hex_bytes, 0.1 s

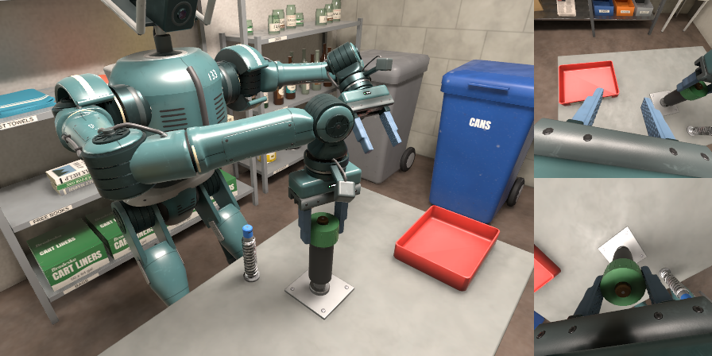R 82 386 480, 0 100 0, -92 0 -39, 57. L 225 299 649, 29 68 -67, -92 1 -38, 60. Base. Camera 537, -2 50 87, 100 4 0

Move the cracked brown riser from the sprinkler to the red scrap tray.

800801800818801560928800800800800800800737800800800
